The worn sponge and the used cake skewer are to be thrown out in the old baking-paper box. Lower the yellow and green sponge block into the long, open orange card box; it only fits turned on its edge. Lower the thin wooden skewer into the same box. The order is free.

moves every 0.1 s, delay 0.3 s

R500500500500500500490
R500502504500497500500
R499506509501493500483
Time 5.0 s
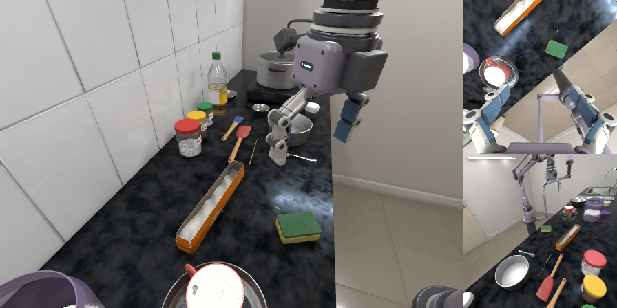C536 R528545319499600500590501544106

R497511518502487500500
R496517527503481500490
R495521534504476499500
R495523536504474499490
R495523537504473499500
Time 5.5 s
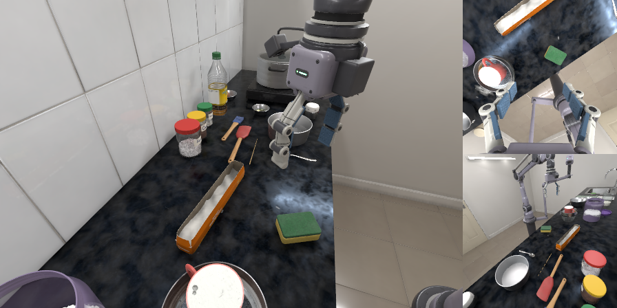C536 R527549325499600502582500557084

R495523538505472498490
R494523538505472497500
R494524538504472496490
R495523538504472496500
R495523538504473496490
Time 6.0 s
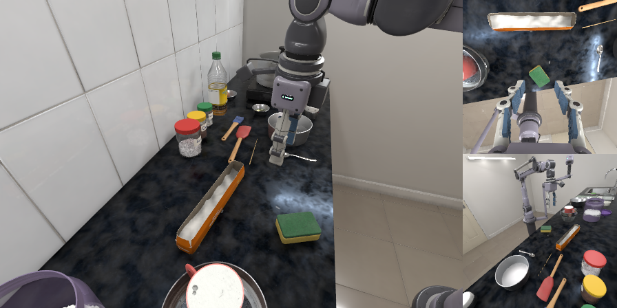C536 R525562345499600509544492589058

R495524538505473495500
R495523538505472494490
R495523538504472494500
R495523538503473494491
R494523537503473493500
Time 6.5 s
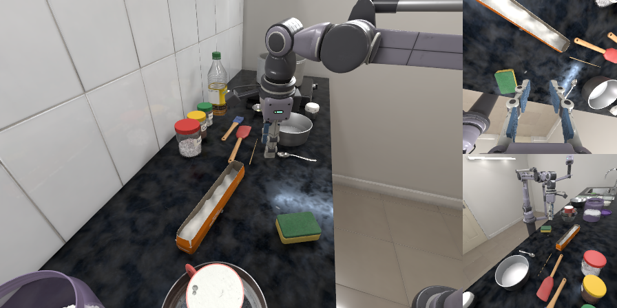C536 R522576367501599517492483598035

R495524537504473492500
R495525536503474492500
R495526536503474491500
R495529534503473491500
R496531531502473491500
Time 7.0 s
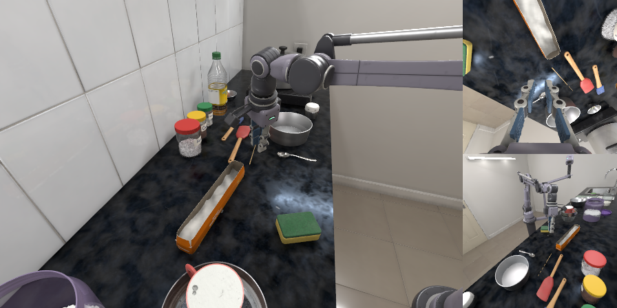C536 R519589388503597524442482580019

R497532528502475490500
R496532524502477490500
R497527517501481492500
R499520510501487495500
R499512506501493497500
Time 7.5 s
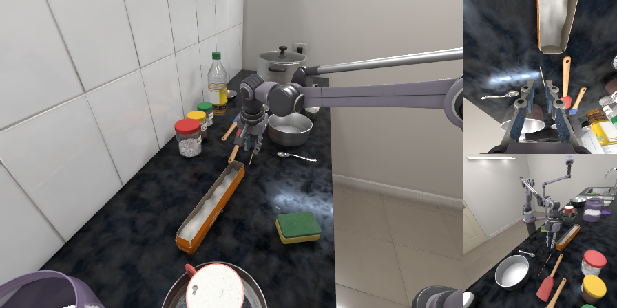C536 R517606405507595531409493542019

R500504502500497499500
hold
hold
hold
R500501500
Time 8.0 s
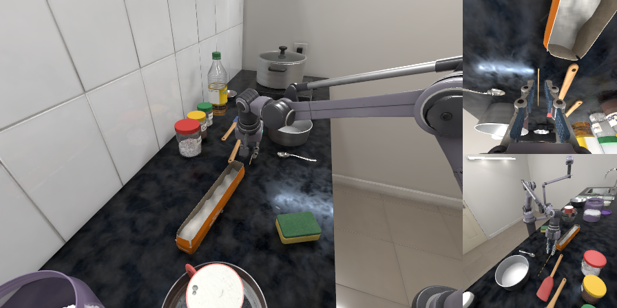C536 R517614409508594533403500525019

R500503500
R501504500
R501504500
R501504500500501500500
R501505500
R501505500
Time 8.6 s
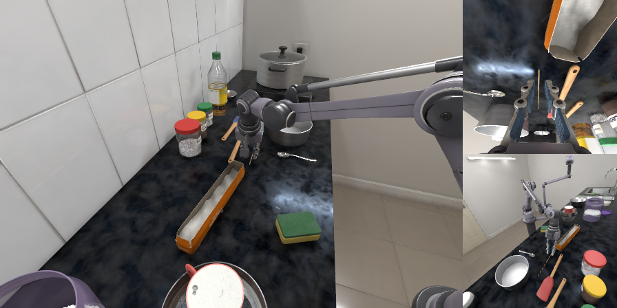C536 R517615409508594533403500525019

R500505500
R500505500
R500506500
R500506500
R500505500
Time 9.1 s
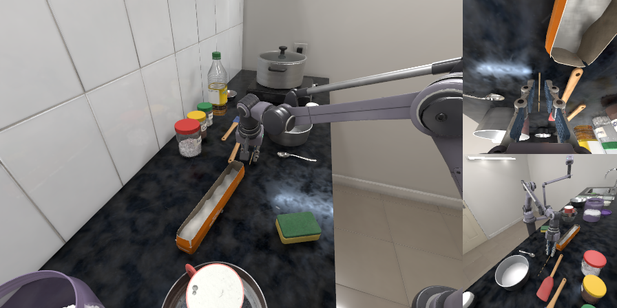C536 R517618409509594533403500526019

R500500500
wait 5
R500503500
R500505500500500499481
hold
hold
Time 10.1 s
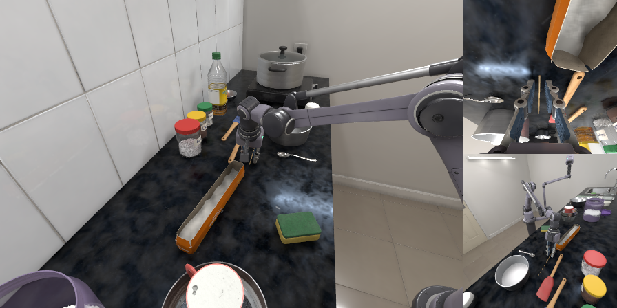C536 R517619409509594533403500526019

R501504501500500500500
hold
hold
R501496500
R500487498
R498473495499501500500
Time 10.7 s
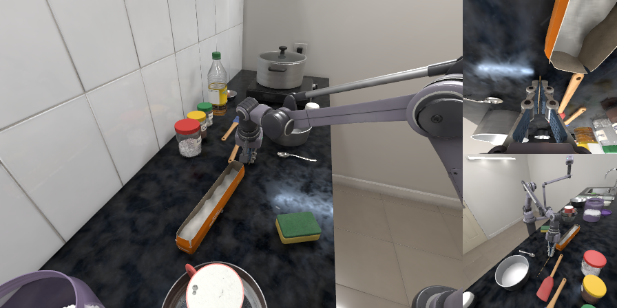C536 R517619409509594533403500526002

R495462492498501501500
R492457486497502501500
R488457479496504501500
R483463470495504502500
R480471464495504502500
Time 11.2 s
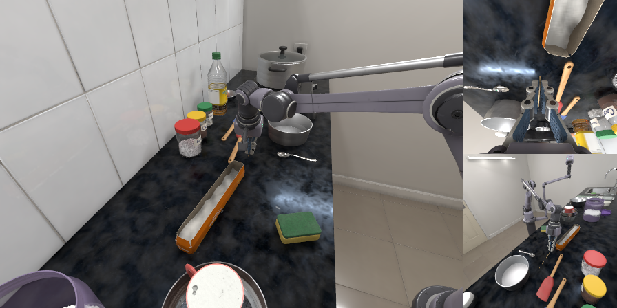C536 R516606407509595531404500527002

R477481459495504502500
R475490457495504502500
R475496455495504502500
R475500455494504502500
R474502455494504502500
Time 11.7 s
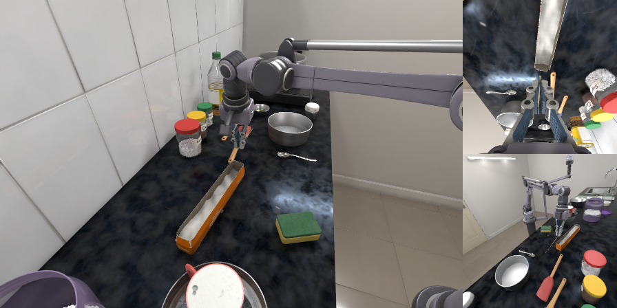C536 R505590388508597522406500535002

R474503456495504502500
R476504458495503502500
R479506463495503502500
R484507473496503501500
R490507483498502501500
